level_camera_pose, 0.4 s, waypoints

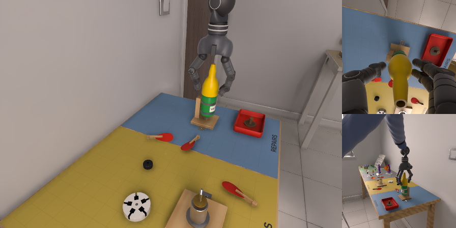R 142 285 636, -1 100 0, 95 1 -31, 65, tips 0 -45 176, 15 43 178, -15 43 178. Base. Camera 436, 0 54 84, 100 -1 0
R536571409499600500595501469065t500500500i500500500m500500500 B500500500

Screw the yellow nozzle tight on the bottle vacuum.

R536571408499600500589500546066i500501500
